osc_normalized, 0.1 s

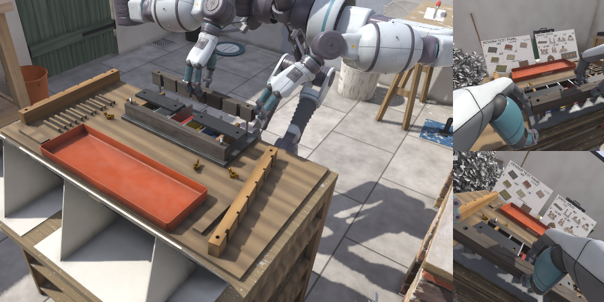R 652 -2 957, 0 0 -100, 100 0 0, 22, tips 22 37 153, 30 79 154, 6 80 154. L 615 220 952, 1 -42 -91, -100 -1 0, 49, tips 21 -23 153, 30 -93 155, 6 -92 154. Base. Camera 1564 713 1571, -67 -44 -60, -58 81 4

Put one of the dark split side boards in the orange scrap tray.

[0.001, -0.002, 0.039, 0.000, 0.000, 0.000, 0.88, 0.000, 0.000, 0.000, 0.000, 0.000, 0.000, 0.000, 0.000, 0.000, 0.002, 0.018, 0.038, 0.000, 0.000, 0.000, 0.17, 0.000, 0.000, 0.000, 0.000, 0.000, 0.000, 0.000, 0.000, 0.000, 0.000, 0.000, 0.000]
